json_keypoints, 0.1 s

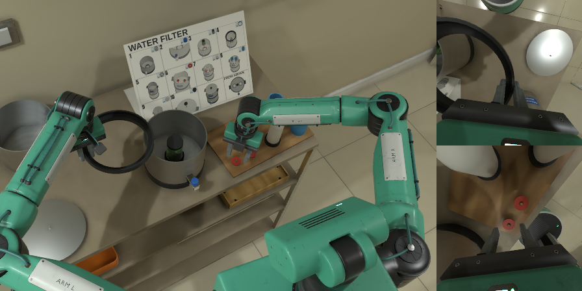R 598 -128 54, -7 7 -100, -65 -76 0, 46. L 648 323 205, 0 0 -100, -17 99 0, 17. Base. Camera -99 349 1374, 48 -27 -84, -36 -93 10
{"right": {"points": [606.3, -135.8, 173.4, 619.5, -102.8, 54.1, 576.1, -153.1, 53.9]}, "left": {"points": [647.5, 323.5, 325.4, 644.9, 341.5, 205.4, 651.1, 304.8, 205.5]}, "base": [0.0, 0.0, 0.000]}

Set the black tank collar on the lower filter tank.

{"right": {"points": [606.5, -135.8, 174.1, 619.7, -102.7, 54.8, 576.4, -153.1, 54.5]}, "left": {"points": [644.1, 269.5, 331.3, 642.6, 278.1, 211.2, 645.9, 258.3, 211.4]}}
